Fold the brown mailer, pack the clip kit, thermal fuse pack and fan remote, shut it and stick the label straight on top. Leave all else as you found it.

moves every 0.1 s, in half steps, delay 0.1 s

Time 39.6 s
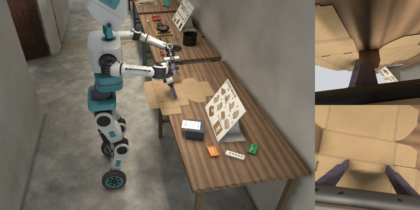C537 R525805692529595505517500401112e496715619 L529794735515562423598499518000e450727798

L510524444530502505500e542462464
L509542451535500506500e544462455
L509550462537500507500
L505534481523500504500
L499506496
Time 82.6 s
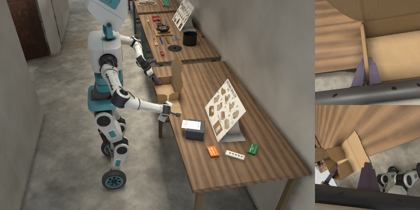C537 R507800621503567574453566442000e444715551 L499802727554584509517500401009e446742794

hold
hold
hold
hold
R498498501
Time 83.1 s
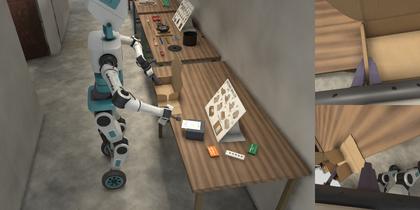C537 R508801619504567574451566443000e445716551 L499802727554584509516500401009e446742794

R496498501
hold
R500500500
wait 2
R500536511499496496500
R499570524500492494500
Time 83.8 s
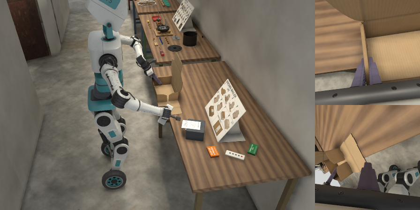C537 R507801620504567574451566443000e444715551 L499802727554584509516500401009e446742794

R495572543500492494500
R495552553500496494500
R497508542497494493500
R497464520492490490500
R501436508489488487500
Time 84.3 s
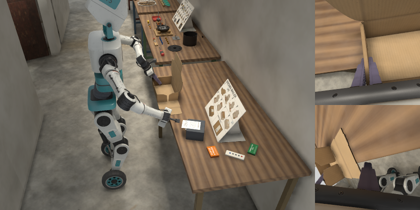C537 R506812630503568573460568438000e450720554 L499802727554584509516500401009e446742794

R499424509490486487507
R498420512490484485500
R497422519490482485521
R498424527487482484500
R499428535486480482540 L502504499501500502500
